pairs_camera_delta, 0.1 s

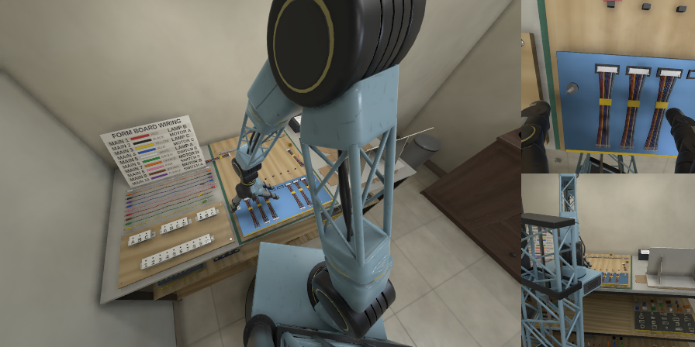R -48 139 833, 0 62 79, 92 -31 24, 152, tips 0 -90 177, 30 125 157, 0 90 178, -30 124 157. Base. Head 7 54. Camera 828, 0 -59 -81

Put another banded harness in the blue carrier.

position x=+2 y=-4 z=+0 thumb thumb_x=+0 thumb_y=+1 thumb_z=-1 index index_x=+0 index_y=+0 index_z=+0 middle middle_x=+0 middle_y=-3 middle_z=+0 ring ring_x=+0 ring_y=+0 ring_z=+1 | base forward=+0 left=+0 turn_left=+0.0
